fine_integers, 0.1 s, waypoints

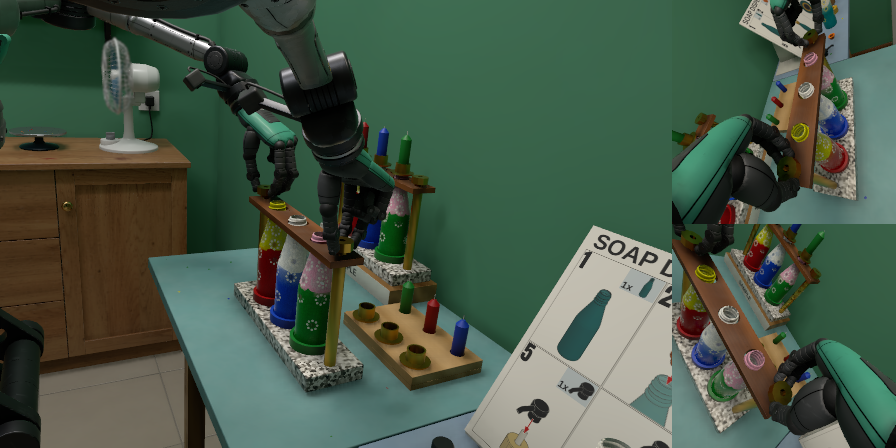R 493 -130 210, 0 -1 -100, 85 52 -1, 21, tips 14 29 124, 23 64 125, 6 66 125, -10 41 57, -22 41 52. L 488 139 209, 0 1 -100, -58 81 0, 22, tips 15 -28 124, 24 -65 125, 6 -64 125, -10 -42 56, -22 -42 51. Base. Camera 184 -679 435, 46 83 -31, 89 -45 9
49332,-13037,20971,-15385,-27383,108,2143,1388,2860,12422,2337,6415,12505,615,6591,12529,-955,4090,5687,-2156,4078,5157,48802,13865,20948,-9637,29852,104,2160,1503,-2805,12417,2432,-6484,12525,631,-6446,12461,-1034,-4200,5617,-2185,-4197,5107,0,0,0

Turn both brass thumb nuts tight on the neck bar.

49490,-13003,21033,-22252,-22257,140,772,1687,4160,12025,2253,5907,12380,614,5892,12230,-1055,4186,5589,-2106,4035,5165,48898,13765,20946,-1270,31332,116,760,1509,-4364,12014,2238,-5703,12322,551,-5872,12210,-1050,-4270,5591,-2120,-4119,5165,10,-14,-1
